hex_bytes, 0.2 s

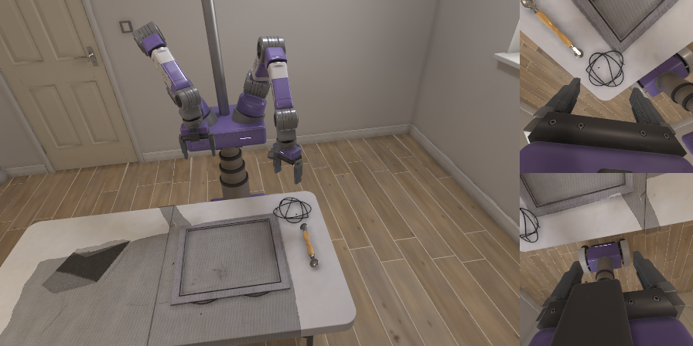R -276 641 1039, 0 100 0, -100 0 -9, 94. L 49 706 960, 0 100 0, -68 0 74, 90. Camera 904, -4 58 81, 100 8 0

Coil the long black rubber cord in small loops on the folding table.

done
